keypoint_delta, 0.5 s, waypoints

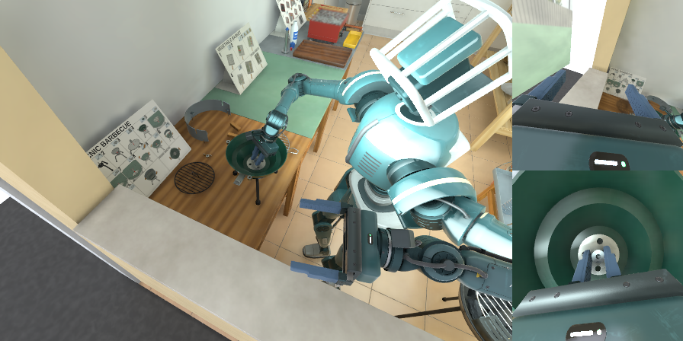R 0 774 671, -35 93 -11, -56 -12 82, 23. L 82 410 185, -97 7 23, 23 -1 97, 110. Base. Camera 941, 0 78 62, 100 0 0

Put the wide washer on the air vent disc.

R500508501487498518513503481 L499500500 B500500500
